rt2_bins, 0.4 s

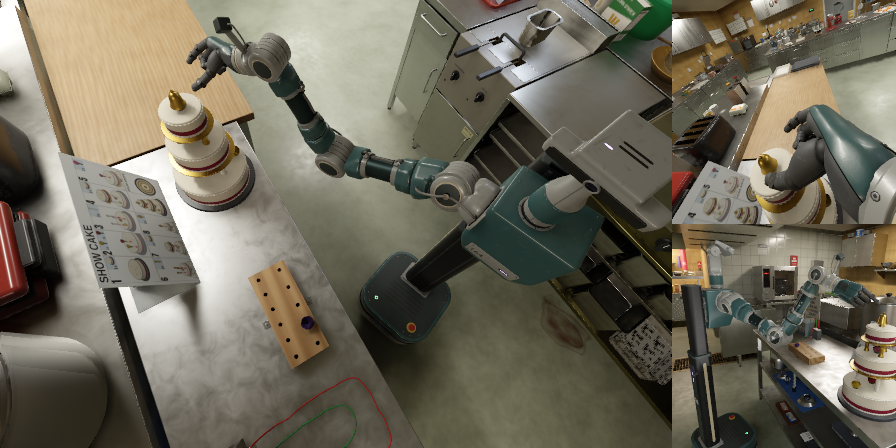R 287 -810 1267, 70 -44 -56, -51 -86 3, 47, tips 15 4 125, 15 89 125, 6 44 74, -10 40 66, -22 39 60. Base. Camera 567 -173 1822, -35 -21 -91, -65 75 8

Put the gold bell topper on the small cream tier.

0 85 155 133 128 128 128 129 128 128 128 128 128 128 128 128 128 128 128 128 128 128 128 128 128 128
